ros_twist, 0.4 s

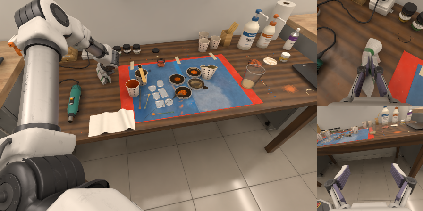R 597 -342 827, 65 73 -21, 73 -68 -11, 96. L 556 709 819, 18 68 -71, 97 -25 0, 5. Camera 119 44 1387, 54 36 -76, 56 -83 0

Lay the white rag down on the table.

right_twist: {linear: {x: 0.000, y: 0.000, z: 0.000}, angular: {x: 0.00, y: 0.00, z: 0.00}}
right_gripper: {position: 0.096}
left_twist: {linear: {x: -0.001, y: 0.001, z: -0.066}, angular: {x: 0.00, y: 0.00, z: 0.00}}
left_gripper: {position: 0.000}
